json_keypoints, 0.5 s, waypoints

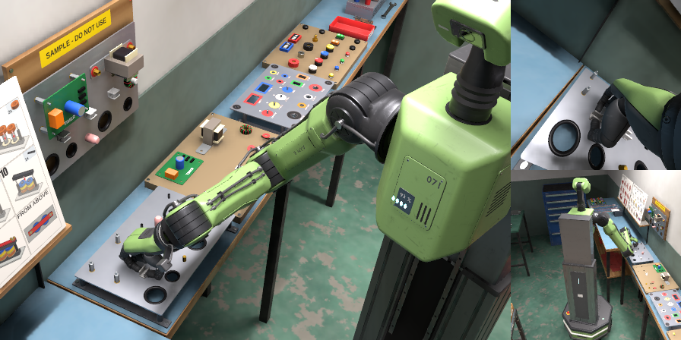R 375 -406 18, -6 -2 -100, 36 -93 0, 8, tips 17 30 107, 18 61 109, 6 45 63, -10 43 56. Base. Camera 834 328 1011, -56 -54 -63, -74 67 8
{"arm": {"points": [382.0, -404.2, 138.1, 370.5, -393.4, 18.4, 380.3, -419.1, 18.3], "thumb": [16.5, 30.4, 107.4], "index": [18.2, 60.7, 109.0], "middle": [6.2, 45.2, 62.8], "ring": [-10.0, 43.4, 55.8]}, "base": [0.0, 0.0, 0.000]}

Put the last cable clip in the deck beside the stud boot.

{"arm": {"points": [385.7, -398.0, 153.3, 372.1, -381.4, 33.9, 383.7, -415.6, 33.3], "thumb": [16.7, 25.4, 106.4], "index": [17.2, 68.3, 108.0], "middle": [6.2, 44.1, 72.8], "ring": [-10.0, 41.3, 64.9]}}
